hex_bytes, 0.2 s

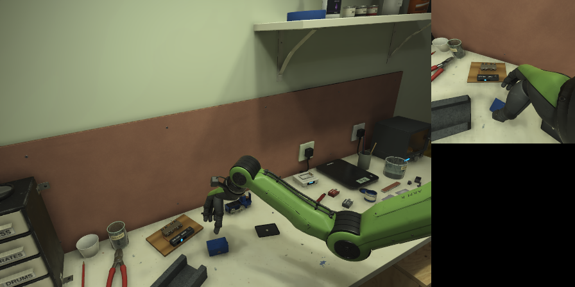R -43 541 628, -25 92 -30, -37 19 91, 63, tips 15 8 124, 21 85 126, 4 86 125, -12 86 122. Camera 652, -2 40 92, 100 6 0

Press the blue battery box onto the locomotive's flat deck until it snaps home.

78B81C8CB7958AB8225A3800800800800800800800800800800800800
